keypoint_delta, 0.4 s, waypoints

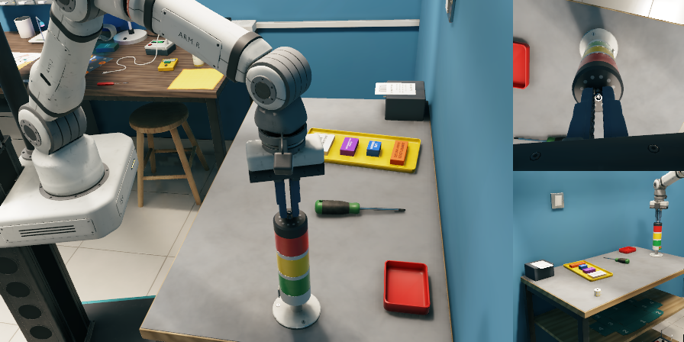R 5 502 618, 1 100 0, -100 1 -6, 8. Camera 748, -5 57 82, 100 9 0

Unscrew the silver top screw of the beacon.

R501502500486500511512500487
